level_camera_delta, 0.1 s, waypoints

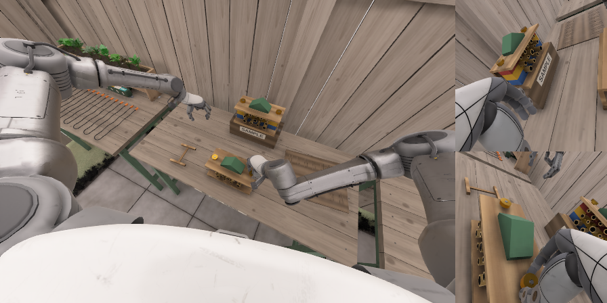R 113 642 305, -1 100 0, -36 0 93, 10, tips 16 34 133, 17 71 135, 7 49 67, -11 46 61. L -146 568 594, 1 100 0, -95 1 -31, 59, tips 12 -13 134, 26 -88 135, 7 -88 135, -11 -44 72. Base. Camera 768, 0 83 55, 100 0 0

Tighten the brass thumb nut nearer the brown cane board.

R503499501500518499490t504539480i508458479m500499501r500500500 L500500500500500500499t500500500i500500500r500500500 B500500500
